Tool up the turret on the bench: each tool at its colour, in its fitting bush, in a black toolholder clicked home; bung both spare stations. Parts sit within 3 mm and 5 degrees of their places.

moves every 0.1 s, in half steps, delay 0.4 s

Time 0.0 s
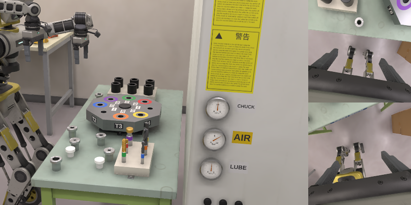C521 R370616682500600500480500402110e313554638 L412634743500600500480500402110e405596812

hold
R500496500 L500494500
R500482500e500482500 L500482500e500482500
R500466500e500464500 L500466500e500466500
R500452500e500454500 L500454500e500454500
R500446500e499454502 L500446500e498452499
R500448500e499456502 L500448500e498452499
R500456500e500458500 L500456500e500456500
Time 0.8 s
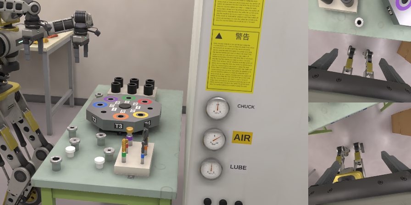C521 R370612682500600500480500402110e313551638 L412630743500600500480500402110e405592812

R500460500e500458500 L500460500e500460500
R500462500e500458500 L500460500e500460500
R500466500e501460498 L500466500e502462501
R500478500e504466498 L500478500e500470503
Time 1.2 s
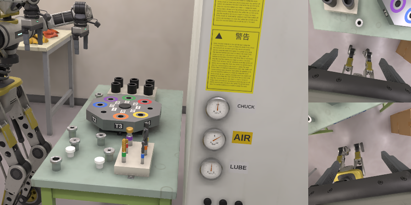C521 R370601682500600500480500402110e312541638 L412619743500600500480500402110e405582812

hold
hold
hold
L500498500
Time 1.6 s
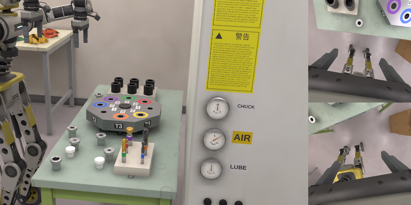C521 R370594682500600500480500402110e313533638 L412612743500600500480500402110e405574812

hold
B500500499
B502500493
B504500485
B507500477
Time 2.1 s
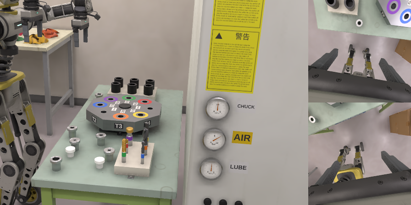C521 R370594682500600500480500402110e313532638 L412612743500600500480500402110e405574812

B509500469
L500500497 B511500461
R498500499 B513499454
B514499447
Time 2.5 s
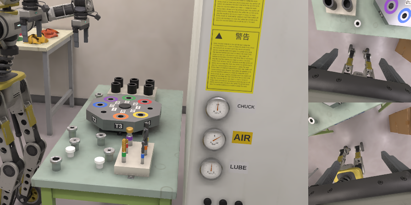C521 R369594679500600500476500403110e310532637 L413612738500600500476500403110e409574808

B516499441
B518499435
B520499430
B521499426
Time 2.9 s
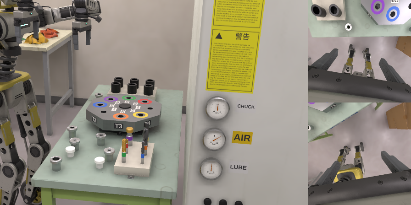C521 R364594670500600500463500407110e301533637 L417612723500600500464500407110e422573793

B521498423
B522498420
L498500499 B523498417
B523498416
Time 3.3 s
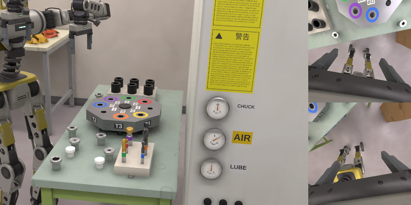C521 R356594659500600500445500416110e287533639 L418612699500600500445500416110e438573767

B523498415
B523498416
B523499417
B522499420
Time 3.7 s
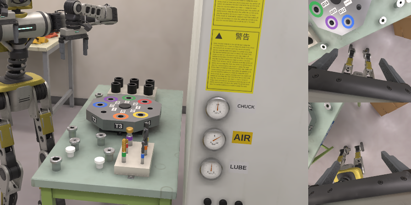C521 R344594647500600500426500432110e271533644 L413612671500600500427500432110e449574732

B521498423
B521498426
B520499430
B518499436
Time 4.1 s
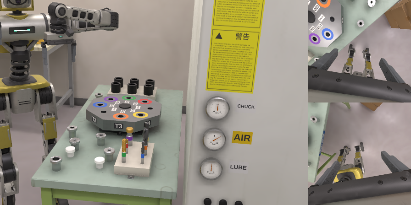C521 R328594639500600500412500453110e258533654 L402612645500600500412500452110e451574695

B516499442
B514499448
B512500454
L502500501 B510500461
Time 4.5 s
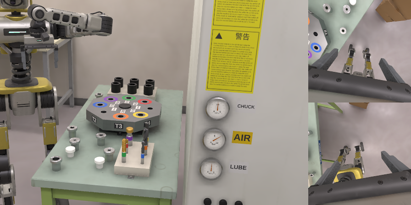C521 R314594635500600500404500472110e248533664 L387612626500600500404500472110e446574664

B509500469
B507500478
L501500498 B504500486
R503500500 L503500500
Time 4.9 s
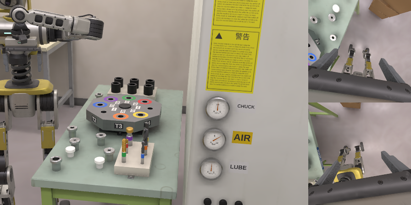C521 R304594634500600500401500486110e243533673 L375612615500600500401500486110e439574644

B501500502
B502500510
B505500518
B507500526
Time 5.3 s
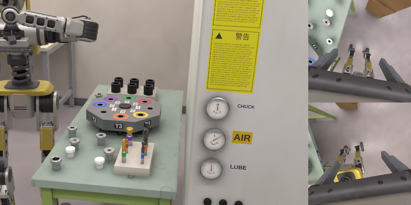C521 R300594634500600500400500491110e242533675 L371612611500600500400500490110e436574638

L502500501 B509500533
B510500540
B512500546
R501500498 L501500498 B514501553
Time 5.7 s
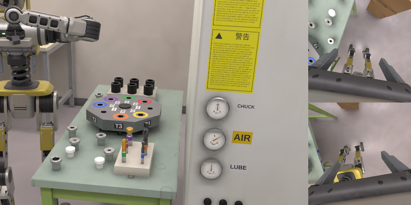C521 R304594630500600500401500486110e244532669 L376612611500600500401500485110e440574641

L501500498 B515501559
B516501565
B518501569
B519501573
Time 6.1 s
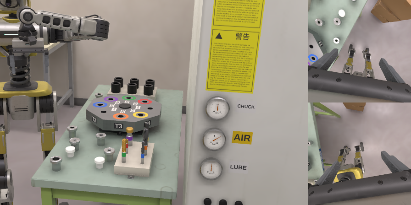C521 R316594621500600500404500472110e251532651 L390612612500600500404500472110e449574650

B520502577
L502500501 B520502580
R502498501 B521502582
B521501584
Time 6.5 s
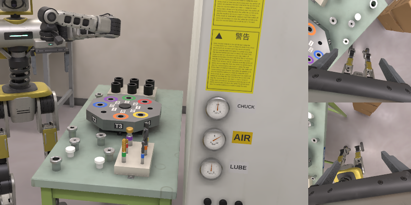C521 R336594610500600500411500454110e266532626 L410612616500600500412500453110e460574665

B522501585
B522502585
B522502584
B521502582
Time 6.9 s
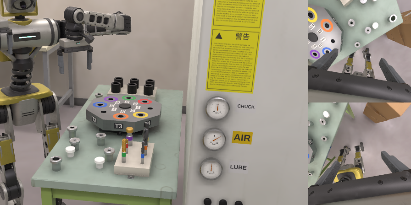C521 R362594603500600500425500433110e290532601 L432612627500600500426500433110e469574687

B520501580
B520501578
B519501575
B518502570
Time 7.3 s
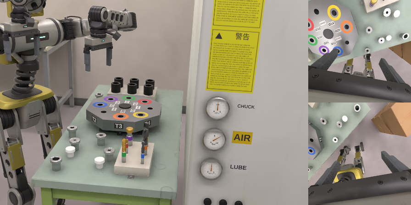C521 R390594602500600500444500417110e321532583 L452612643500600500445500417110e472574710

B517501565
B515501560
B514501555
B512501548
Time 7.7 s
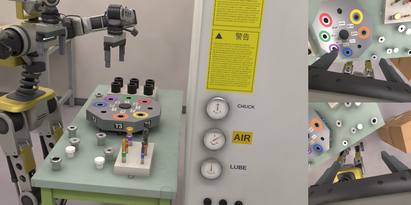C521 R414594607500600500464500407110e351532573 L466612661500600500465500406110e470574731

L500500500 B511500542
R498500499 B509500535
B507500527
B505500519
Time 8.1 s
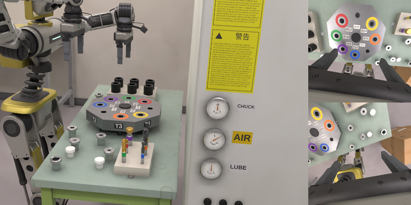C521 R431594614500600500480500402110e374532570 L473612676500600500481500402110e466574746

L498500499 B503500512
R498500499 L500500497
hold
hold
